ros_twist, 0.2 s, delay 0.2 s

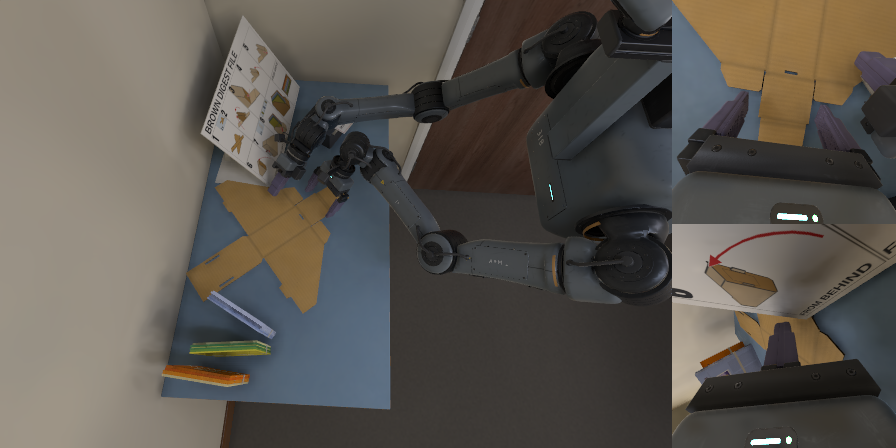R 720 -72 857, 52 56 -64, -41 -49 -77, 0. L 577 -44 864, 43 36 -83, 64 -77 0, 94. Base. Camera 529 421 1828, 0 -38 -93, -100 -5 2

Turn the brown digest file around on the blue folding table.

right_twist: {linear: {x: 0.011, y: 0.005, z: -0.020}, angular: {x: 0.00, y: 0.00, z: 0.00}}
right_gripper: {position: 0.000}
left_twist: {linear: {x: 0.012, y: 0.002, z: -0.044}, angular: {x: 0.00, y: 0.00, z: 0.00}}
left_gripper: {position: 0.094}
cmd_vel: {linear: {x: 0.000, y: 0.000}, angular: {z: 0.00}}
